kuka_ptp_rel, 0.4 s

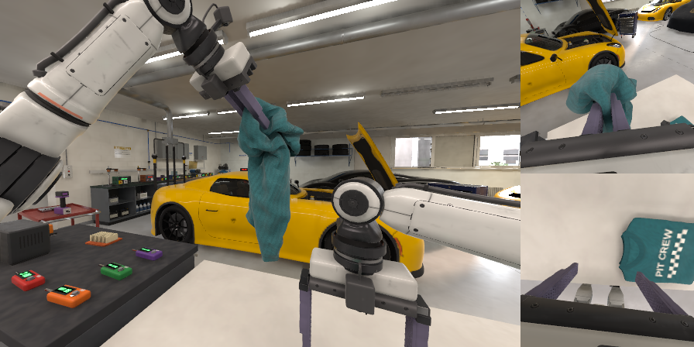R joints 111 10 -88 82 110 -98 73, 441 2 271, 0 0 -100, 0 -100 0, 128. L joints 139 34 -76 66 91 -88 23, 559 206 681, 83 -23 -50, -26 -96 0, 15. Torso joints 342. Base. Head 23 3. Camera 154 36 579, 92 39 -5, 39 -92 0

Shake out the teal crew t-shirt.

R: PTP_REL {A1 0.01, A2 -0.06, A3 -0.01, A4 -0.05, A5 0.00, A6 -0.01, A7 0.00}
L: PTP_REL {A1 3.43, A2 -7.57, A3 0.95, A4 -15.28, A5 -0.47, A6 -2.77, A7 -7.19}
L: GRIP(7.9)
